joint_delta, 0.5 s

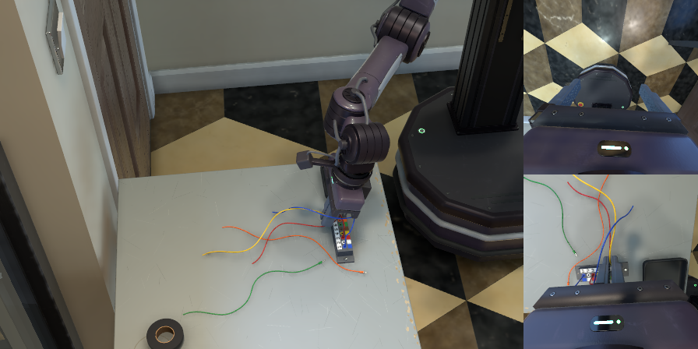R joints 51 32 13 46 -45 -97 103, 594 -574 796, 0 -27 -96, -100 0 0, 3. L joints 6 -6 -40 106 -1 -115 42, 373 -40 729, 0 0 -100, 0 -100 0, 110. Torso joints 598. Camera 1498 -744 2027, -64 4 -77, 9 100 -3

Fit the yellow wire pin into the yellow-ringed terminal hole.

R513490540490491482486501
